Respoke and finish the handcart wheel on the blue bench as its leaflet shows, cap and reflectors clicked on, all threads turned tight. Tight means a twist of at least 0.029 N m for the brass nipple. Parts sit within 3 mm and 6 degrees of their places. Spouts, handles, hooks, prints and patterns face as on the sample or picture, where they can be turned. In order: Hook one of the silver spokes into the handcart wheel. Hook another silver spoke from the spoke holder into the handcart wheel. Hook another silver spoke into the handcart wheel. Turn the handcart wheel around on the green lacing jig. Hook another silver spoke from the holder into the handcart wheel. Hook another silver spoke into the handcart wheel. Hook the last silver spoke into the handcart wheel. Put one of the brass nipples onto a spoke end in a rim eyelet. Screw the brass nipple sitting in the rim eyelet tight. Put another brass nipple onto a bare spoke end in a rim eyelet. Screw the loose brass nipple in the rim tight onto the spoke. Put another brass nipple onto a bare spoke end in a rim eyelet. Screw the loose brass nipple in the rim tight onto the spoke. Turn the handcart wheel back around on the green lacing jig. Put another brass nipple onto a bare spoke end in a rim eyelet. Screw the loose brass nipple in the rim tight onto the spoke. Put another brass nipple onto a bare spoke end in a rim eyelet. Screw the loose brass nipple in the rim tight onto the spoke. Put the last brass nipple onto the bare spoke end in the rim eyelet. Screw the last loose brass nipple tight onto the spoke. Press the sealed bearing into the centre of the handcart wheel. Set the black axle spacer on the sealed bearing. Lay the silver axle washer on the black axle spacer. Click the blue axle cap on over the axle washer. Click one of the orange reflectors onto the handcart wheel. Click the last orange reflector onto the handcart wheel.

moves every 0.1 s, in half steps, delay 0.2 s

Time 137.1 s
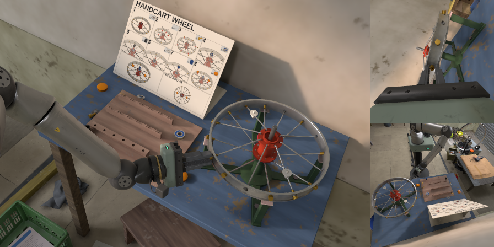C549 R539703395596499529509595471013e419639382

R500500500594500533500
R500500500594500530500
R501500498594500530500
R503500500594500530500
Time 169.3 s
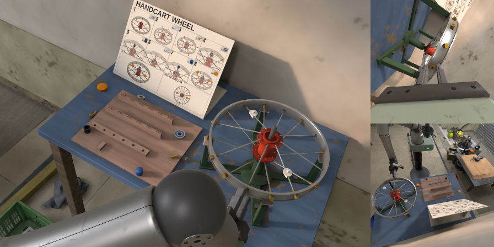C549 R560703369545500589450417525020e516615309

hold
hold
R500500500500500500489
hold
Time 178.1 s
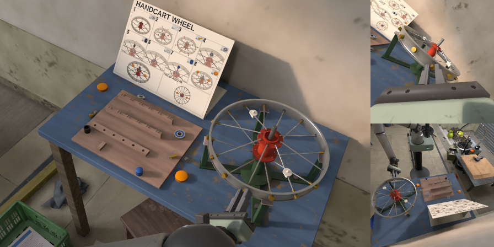C549 R560703370545500589569437465012e520618290

R500502500543500590500e505520450
R500502500543500590500
R500502500543500590500
R500500500543500590500
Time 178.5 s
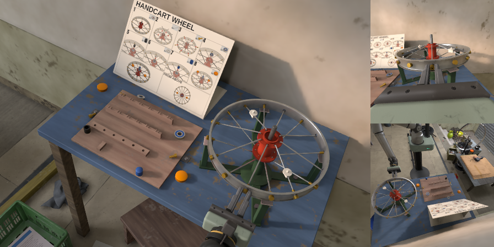C549 R560703370545500589589508455012e521622280

R500500500543500590500
R500500500543502590500e501530452
R503500500543502590500
R503500500543500590500
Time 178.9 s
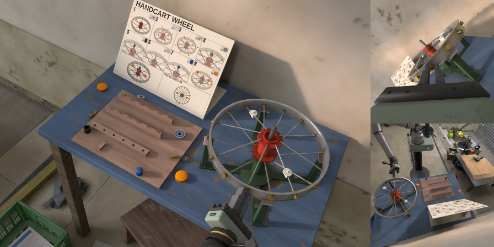C549 R560703370545500589560574470012e521627270

R503502500543500590500
R503502500541500588500
R503502500538502580500
R503502500532502568500e493536461
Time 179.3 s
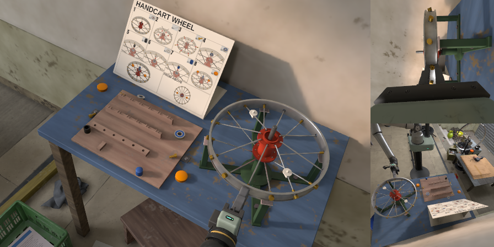C549 R560703370545500589497600502012e521635260

R503502500523500550500
R503502500516500534500
R502502501508502519500
hold
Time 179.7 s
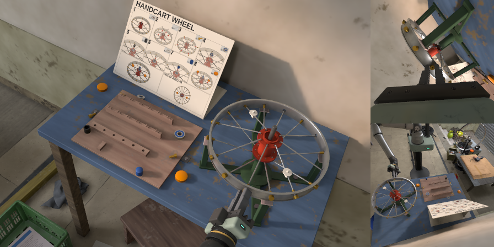C549 R560703370545500589449582526012e520642252

R502502501498500499500
hold
hold
R502502501498500499507
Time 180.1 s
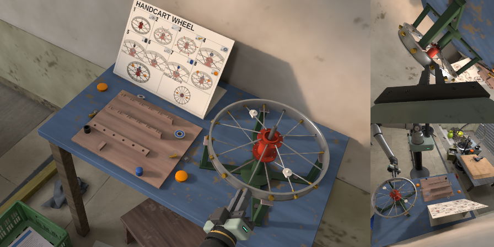C549 R560703370545500589443577529012e519643251

hold
hold
R500500500
R498500499500500497500
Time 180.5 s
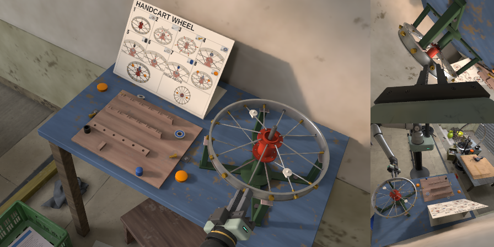C549 R560703370545500589443577529019e519643251

R498500496493500486500
R498500496484500469500
R498500499472500443500
R500502500461500421500
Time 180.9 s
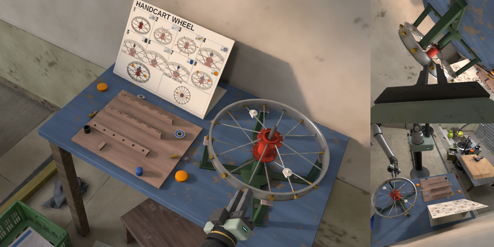C549 R560703370545500589447580527019e519642252

R500500500459500412500
R500500500457500410500
R500500500457500410500
R500500500457500410500
